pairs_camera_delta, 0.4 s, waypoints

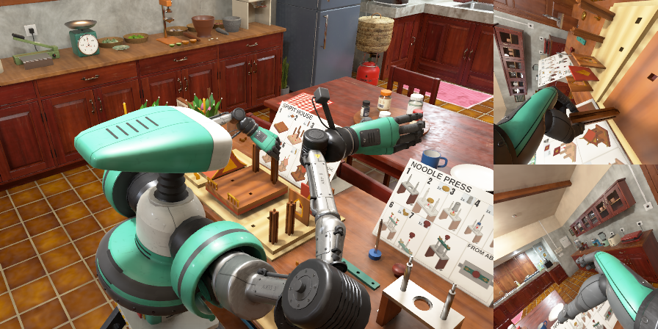R 319 -96 930, 52 -25 82, 84 -2 -54, 96, tips 15 -12 123, 21 106 124, 4 106 125, -13 107 122, -28 104 102. L 109 -30 1628, 48 49 73, -61 -41 68, 8, tips 15 -30 124, 16 -60 125, 7 -45 63, -10 -43 56, -22 -41 51. Base. Camera 986, 0 -86 -51

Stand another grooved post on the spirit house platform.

R: position x=+0 y=+0 z=+0 | L: position x=+0 y=+11 z=+6 grip=-8 thumb thumb_x=+1 thumb_y=-13 thumb_z=-3 index index_x=+2 index_y=+11 index_z=-4 middle middle_x=+0 middle_y=+0 middle_z=+0 ring ring_x=+0 ring_y=+0 ring_z=+0 little little_x=+1 little_y=+1 little_z=+1
